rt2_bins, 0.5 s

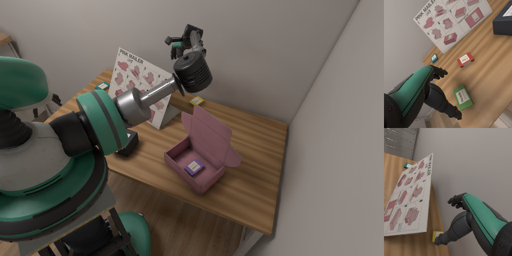R 313 -673 313, 0 1 -100, 99 -16 0, 95, tips 15 -8 124, 21 102 125, 4 102 125, -12 103 122, -28 101 104. L 542 -66 125, 0 0 -100, -24 97 0, 96, tips 15 12 123, 21 -106 124, 4 -106 125, -13 -107 122, -28 -104 102. Base. Camera -503 -114 937, 51 -43 -74, -59 -81 6

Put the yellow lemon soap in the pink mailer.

0 116 92 99 128 129 56 2 128 128 128 128 128 128 128 128 128 128 128 128 128 128 128 128 128 128 128 128 128 0 128 128 128 128 128 128 128 128 128 128 128 128 128 128 128 128 128 128
